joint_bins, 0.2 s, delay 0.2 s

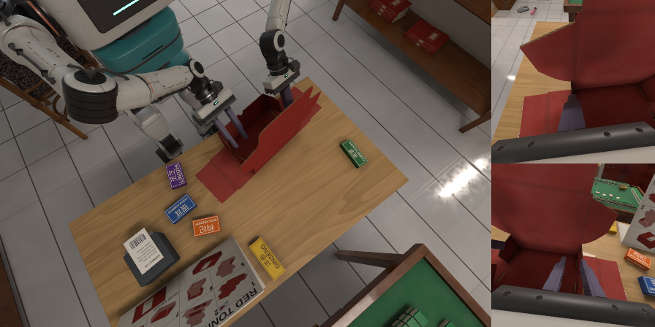R joints 95 -2 -124 106 -141 79 127, 497 26 887, 75 0 -66, 0 -100 0, 36. L joints 87 56 -113 111 -136 49 79, 541 248 855, 55 -7 -83, 0 -100 8, 0. Torso joints 388. Base. Camera 754 -191 1600, -24 23 -94, 70 71 -1

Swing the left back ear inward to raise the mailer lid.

116 127 121 114 117 121 129 72 128 128 128 128 128 128 128 0 128 128 128 128
